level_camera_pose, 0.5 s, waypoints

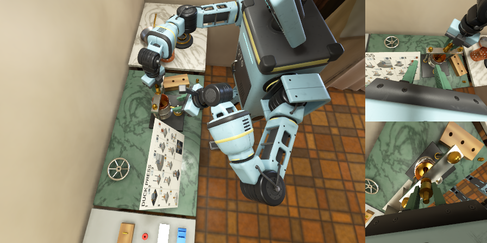R -138 736 489, 0 100 0, 63 0 78, 30. L -22 603 320, -62 75 23, 35 0 94, 42. Base. Camera 1801, 0 93 37, 100 0 0
R466684372500600500563500578030 L495651330438575523535500594042 B500500500

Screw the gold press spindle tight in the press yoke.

R466684372500600500598500480027
